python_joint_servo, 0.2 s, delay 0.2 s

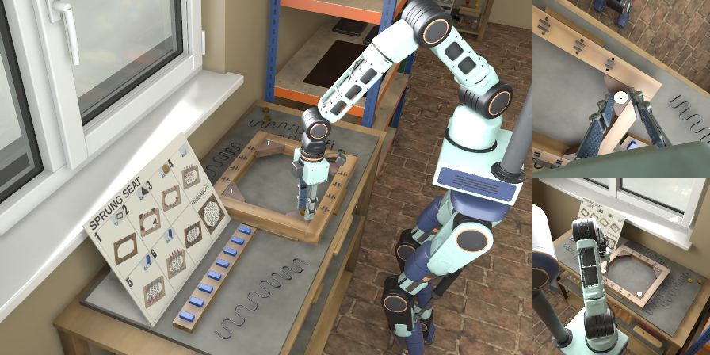R joints -48 44 -11 101 12 37 -14, 414 325 82, 0 0 -100, -70 71 0, 35. Torso joints 411. Base. Camera 125 1468 1070, 27 -75 -60, -93 -38 5
arm.servo_j([-0.843, 0.761, -0.184, 1.764, 0.210, 0.638, -0.241])
arm.gripper.move(0.035)
torso.move(0.411)
base.move(0.000, 0.000, 0.000)

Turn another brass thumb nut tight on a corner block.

arm.servo_j([-0.664, 0.753, 0.048, 1.764, -0.057, 0.628, -0.928])
